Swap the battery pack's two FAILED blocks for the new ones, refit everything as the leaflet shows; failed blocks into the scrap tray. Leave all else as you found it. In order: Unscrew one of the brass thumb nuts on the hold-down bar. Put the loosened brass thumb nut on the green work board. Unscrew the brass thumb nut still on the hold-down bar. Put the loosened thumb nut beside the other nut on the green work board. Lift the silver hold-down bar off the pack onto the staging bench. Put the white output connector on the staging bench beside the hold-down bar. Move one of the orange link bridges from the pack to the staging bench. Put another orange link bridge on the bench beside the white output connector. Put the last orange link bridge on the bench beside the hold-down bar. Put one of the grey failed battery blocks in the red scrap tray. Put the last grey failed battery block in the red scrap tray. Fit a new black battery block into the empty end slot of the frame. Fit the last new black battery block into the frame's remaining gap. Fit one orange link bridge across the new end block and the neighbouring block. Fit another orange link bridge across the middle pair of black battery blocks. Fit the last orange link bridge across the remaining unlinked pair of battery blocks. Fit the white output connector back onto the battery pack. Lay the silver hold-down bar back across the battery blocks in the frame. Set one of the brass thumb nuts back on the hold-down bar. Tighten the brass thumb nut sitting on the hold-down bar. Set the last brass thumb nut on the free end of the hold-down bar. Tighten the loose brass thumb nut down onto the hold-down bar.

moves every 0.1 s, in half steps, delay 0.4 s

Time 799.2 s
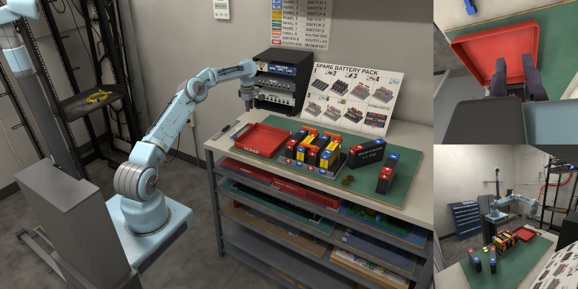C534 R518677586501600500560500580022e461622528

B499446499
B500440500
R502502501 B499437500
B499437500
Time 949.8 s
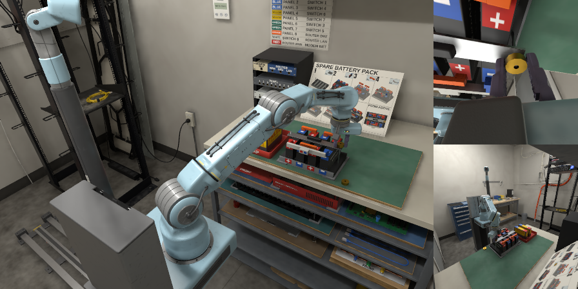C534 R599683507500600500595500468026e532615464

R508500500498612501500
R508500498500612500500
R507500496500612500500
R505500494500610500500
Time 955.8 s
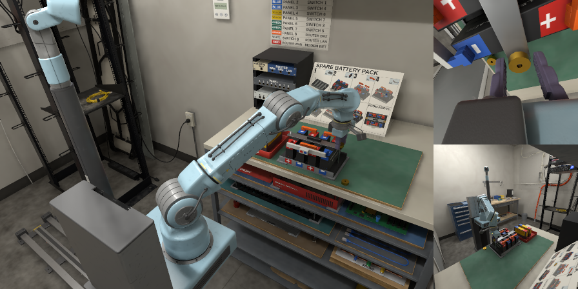C534 R599683503500600500565500576036e535613456

R502500506500490500464
R502500506
hold
R500500500
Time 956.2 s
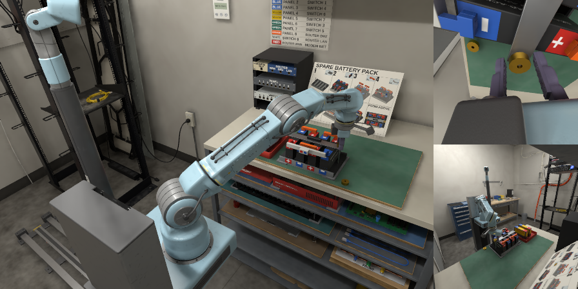C534 R601683502500600500517500599036e538615454

hold
hold
R499500498500508500500
R496500501500532500500
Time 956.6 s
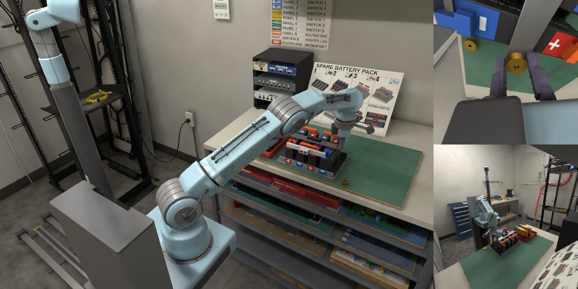C534 R602683503500600500515500599027e538616455

R494500502500558500500
R493500504500580500500
R491500505500594500500
R494500506500598500500
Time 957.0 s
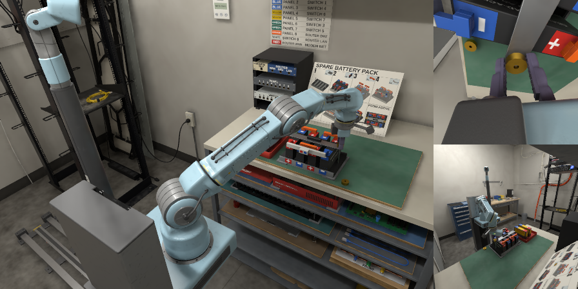C534 R601683503500600500520500598026e538616455

R494500508500602500500
R497500509499606498500
R497500509498608499500
R501500510498608501500
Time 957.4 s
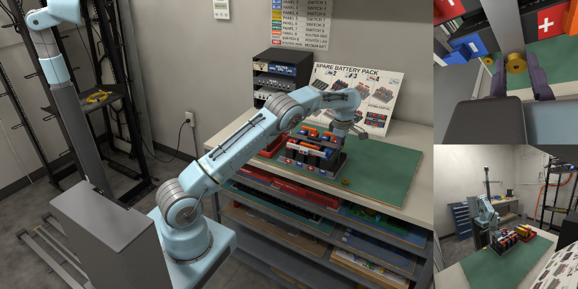C534 R600683504500600500574500568026e536615457

R503500510500608500500
R504500507500608500500
R504500507498610501500
R506500505498608501500
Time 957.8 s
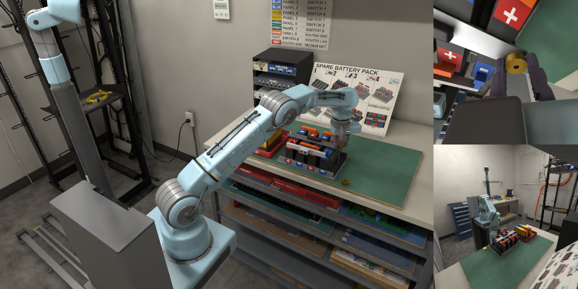C534 R599683506500600500600500495026e533614462

R507500504500610500500
R509500501500610500500
R508500500498608501500
R508500498498608501500
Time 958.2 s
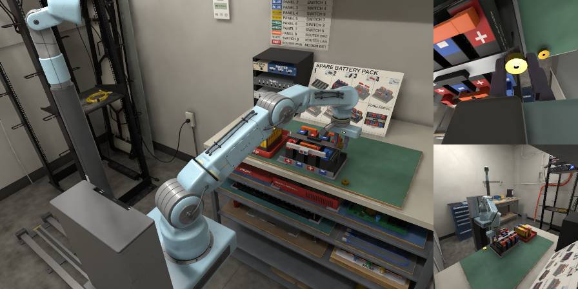C534 R600683509500600500565500424026e531617467

R507500496500608500500
R506500494500608500500
R504500493501608502500
R501500491500608500500
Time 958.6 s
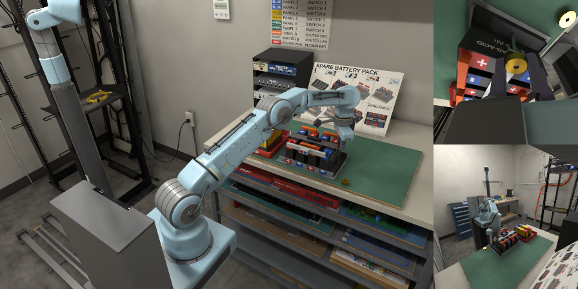C534 R603683509501600500489500401026e531622470

R499500490500610500500
R499500490500608500500
R495500489500608500500
R493500490502608499500
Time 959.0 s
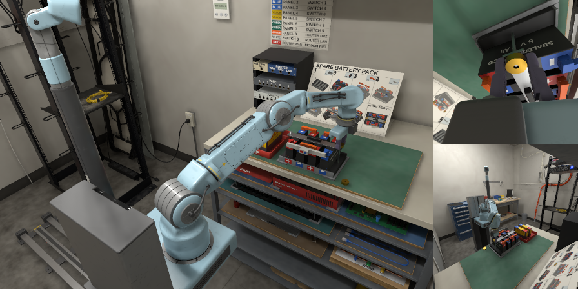C534 R605683508501600500420500440026e532625472

R491500492502608499500
R489500493500610500500
R488500495500608500500
R486500496500608500500
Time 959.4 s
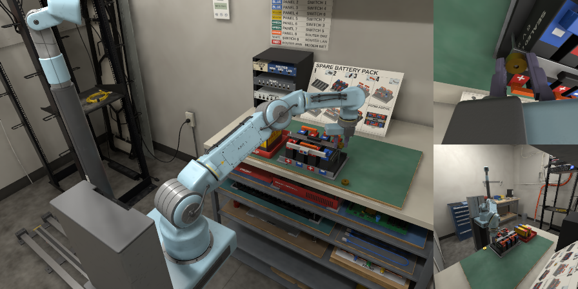C534 R606683505500600500401500517026e531626474

R485500498500610500500
R485500500500612500500
R486500502500590500500e479508527
R490500503500562500500e483516526
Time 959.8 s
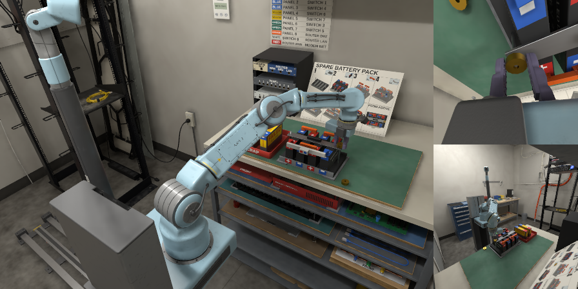C534 R604683503500600500445500584026e528625477

R492500502500542500500e487524527
R495500504500532500500e487534527
R495500504500518500500
hold
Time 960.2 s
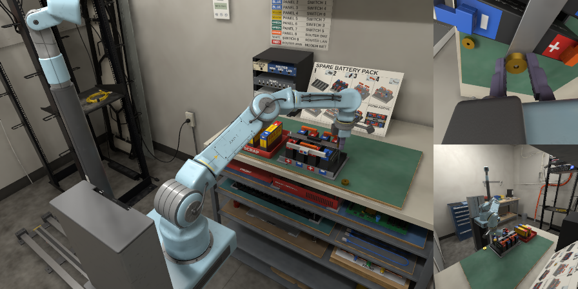C534 R602683502500600500515500599026e523625482

hold
R499500502500500500510
R499500502500500500509
hold
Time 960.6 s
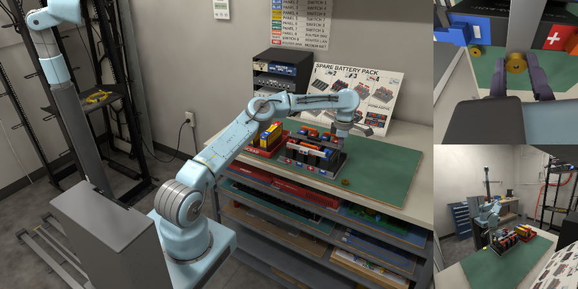C534 R601683503500600501534500594026e521631487

hold
R499502502500494500500
R501500498500474500500
R505500494500452500500
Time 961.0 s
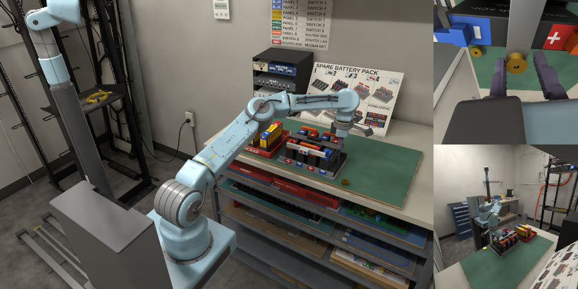C534 R601683502500600500535500594036e521631487

R509500495500428500500
R512500498500412500500
R511500501500422500500
R509502501500442500500
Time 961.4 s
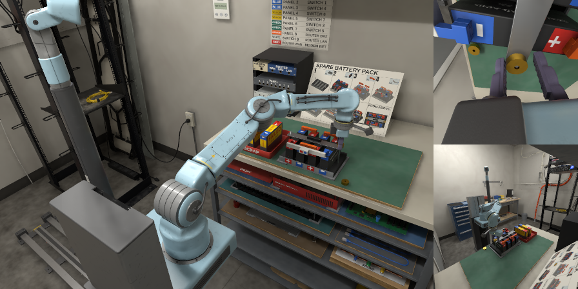C534 R601683502500600500523500597036e521630487

R503500503500466500500
R499500504501488502464
hold
hold
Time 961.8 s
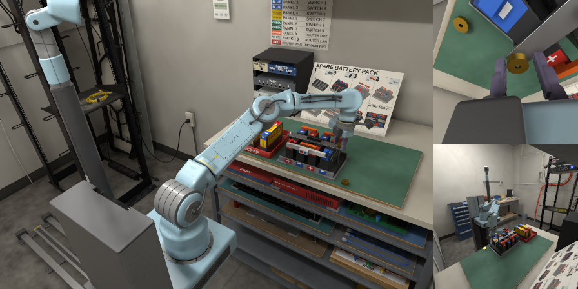C534 R603683502500600500466500594036e524628483

R499500502
hold
hold
R499500502500504500500
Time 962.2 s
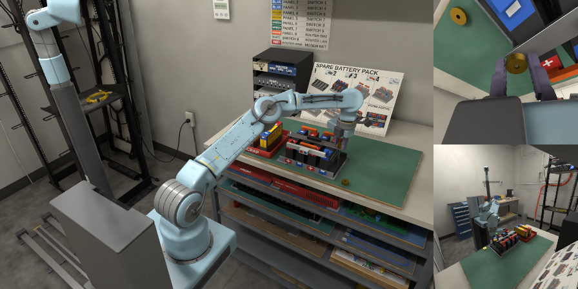C534 R604683502500600500457500590027e525628482

R496500501500524500500e493510512
R494500502500548500500
R490500503499572498500
R490500503499586498500
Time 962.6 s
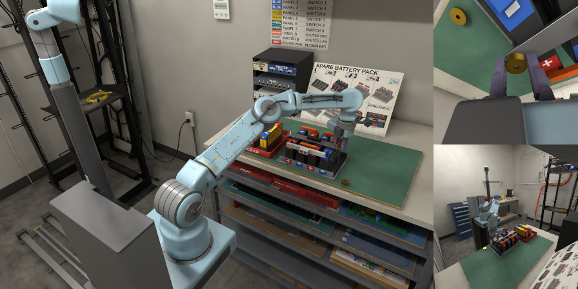C534 R604683502500600500458500591026e525628482

R490500503500580500500
R493500504500562500500
R495500504500534500500
R499500502500512500500
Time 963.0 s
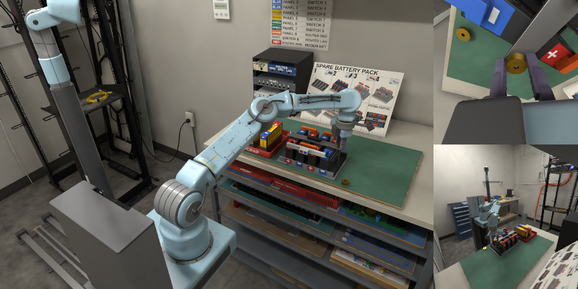C534 R602683502500600500497500600026e523630485

hold
hold
R500500500500502500510
R501500502500502500509
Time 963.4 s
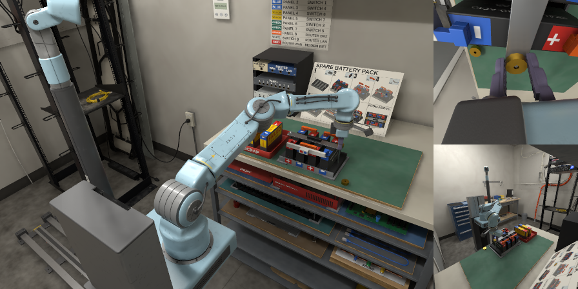C534 R601683503500600501533500594026e521631487

hold
hold
R500492500
R499478498e496498501
R499462498500496500500e498496499
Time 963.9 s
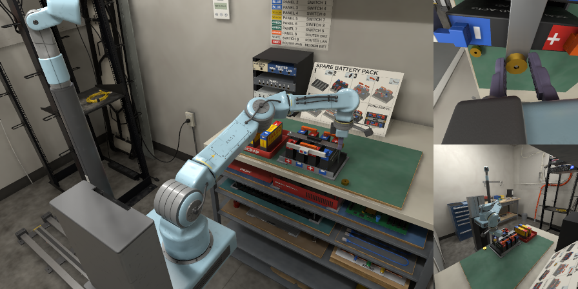C534 R601683503500600500534500594034e521631487

R499456496498490501500
R500462494500476500497
R500480492500456500500
R499494490500434500500
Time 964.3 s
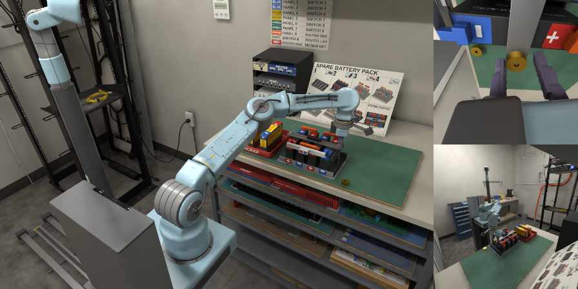C534 R601682502500600500534500594036e521631487

R498500488500414500500
R498500486500404500495
R497502484501400502500
R499504484499398502497
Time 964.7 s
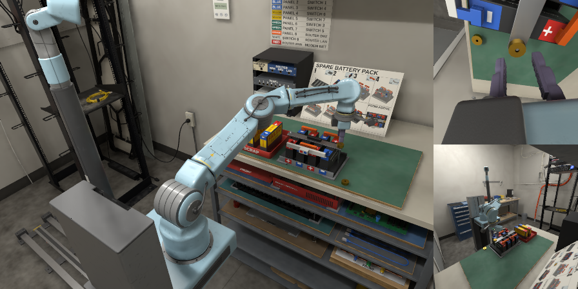C534 R601674501500600500516500599033e521627486

R499502484500400500500
R500502485500400500500
R498502486500400500500
R499504484500400500500
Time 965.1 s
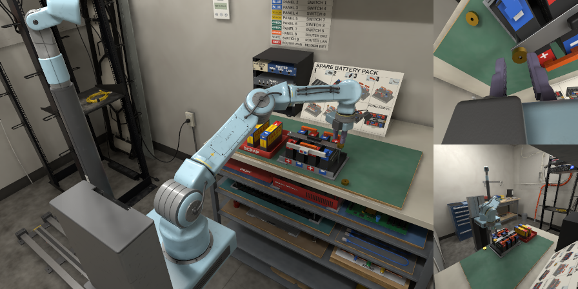C534 R600674498500600500449500586028e520621483

R497504484498400501500
R497510484499400502504
R500520485501400502500
R499526484500400500500
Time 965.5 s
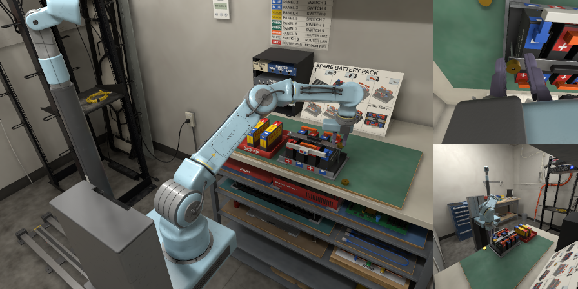C534 R600675495500600500404500527024e521614478

R497528484500400500500
R498530486500400500504e511494480
R500534485500400500500
R498532486498400501500
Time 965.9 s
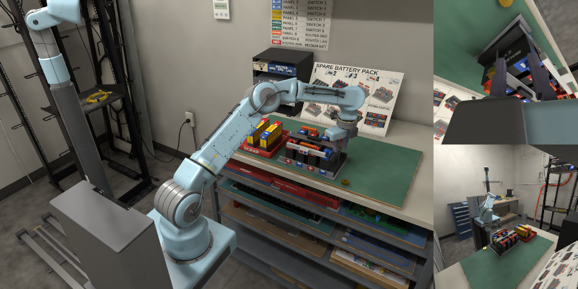C534 R600677492500600500412500453028e522610473

R497530484500398500500
R497534484500398500503
R497538484500400500500
R498542486500408500500
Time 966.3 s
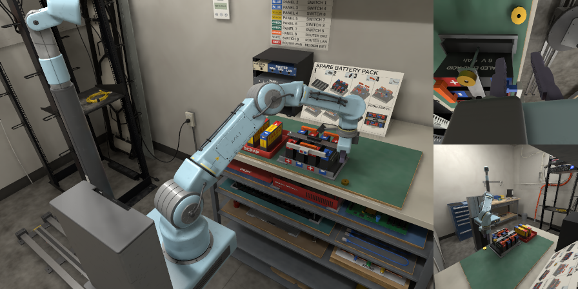C534 R599683489500600500459500409032e525608468

R498546486500416500500
R499544490500436500500
R500536494500462500500
R499522498500482500500
